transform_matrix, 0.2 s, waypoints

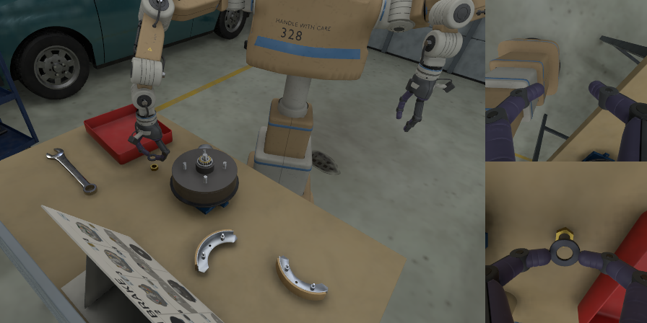R 422 -461 50, -1 0 -100, -28 -96 0, 27, tips 0 -24 131, 0 20 131. L 308 311 258, 0 0 -100, 100 9 0, 50, tips 0 34 145, 0 -33 146. Base. Camera 1176 -108 744, -76 -5 -65, -14 99 8
right matrix: 0.960 -0.281 -0.011 0.422 -0.281 -0.960 0.000 -0.461 -0.011 0.003 -1.000 0.050; gripper: 0.027; thumb: 0.000 -0.024 0.131; index: 0.000 0.020 0.131
left matrix: -0.087 0.996 0.000 0.308 0.996 0.087 0.001 0.311 0.001 0.000 -1.000 0.258; gripper: 0.050; thumb: 0.000 0.034 0.145; index: 0.000 -0.033 0.146
base: 0.000 0.000 0.000

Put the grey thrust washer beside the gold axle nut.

right matrix: 0.959 -0.282 -0.002 0.422 -0.282 -0.959 -0.003 -0.460 -0.001 0.003 -1.000 0.045; gripper: 0.012; thumb: 0.000 -0.017 0.128; index: 0.000 0.010 0.126
left matrix: -0.087 0.996 0.001 0.308 0.996 0.087 0.001 0.311 0.001 0.001 -1.000 0.258; thumb: 0.000 0.035 0.146
